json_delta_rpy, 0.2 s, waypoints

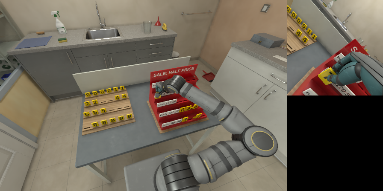R 465 -92 211, 12 0 -99, 99 0 12, 3, tips 13 32 105, 17 48 105, 3 47 105. Base. Head -17 46. Camera 16 135 702, 67 -20 -72, -28 -96 0

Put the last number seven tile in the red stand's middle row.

{"arm": {"position": {"x": -13.3, "y": -67.4, "z": 3.3}, "rotation": {"roll": -0.3, "pitch": 0.9, "yaw": 0.0}, "grip": 0.00, "thumb": {"thumb_x": 0.4, "thumb_y": 4.8, "thumb_z": -1.3}, "index": {"index_x": 0.6, "index_y": -2.2, "index_z": -0.7}, "middle": {"middle_x": 0.1, "middle_y": -1.9, "middle_z": -0.8}}, "head": {"pan": -0.1, "tilt": 0.0}}
